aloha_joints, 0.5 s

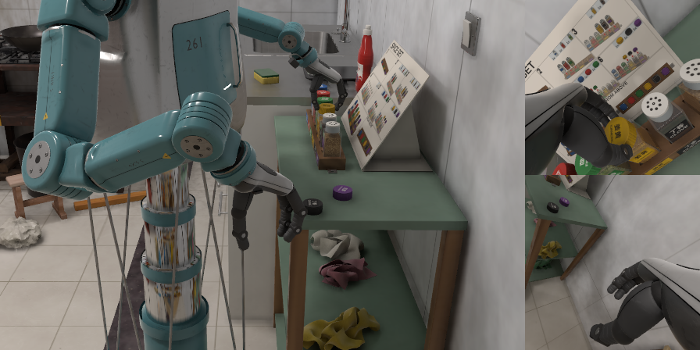R joints 17 33 4 103 65 -95 -47, 422 -309 213, 0 0 -100, 50 86 0, 54, tips 15 12 124, 21 81 126, 4 81 125. L joints -64 29 46 118 44 -38 18, 145 564 125, 1 1 -100, -85 -53 -1, 40, tips 16 -19 124, 21 -74 125, 4 -73 125. Torso joints 480. Base. Camera 806 -1019 680, -44 80 -41, 87 49 1
[-1.116, 0.503, 0.809, 2.051, 0.772, -0.663, 0.315, 0.41, 0.016, -0.019, 0.124, 0.021, -0.074, 0.125, 0.004, -0.073, 0.125, 0.303, 0.585, 0.069, 1.790, 1.141, -1.652, -0.816, 0.56, 0.015, 0.012, 0.124, 0.021, 0.081, 0.126, 0.004, 0.081, 0.125, 0.480, 0.000, 0.000, 0.000]

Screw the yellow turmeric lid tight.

[-1.032, 0.588, 0.903, 1.774, 1.617, -0.871, -0.965, 0.26, 0.016, -0.036, 0.121, 0.020, -0.062, 0.123, 0.004, -0.069, 0.124, 0.304, 0.585, 0.068, 1.791, 1.140, -1.652, -0.815, 0.56, 0.015, 0.013, 0.124, 0.021, 0.081, 0.126, 0.004, 0.081, 0.125, 0.479, 0.000, 0.000, 0.000]
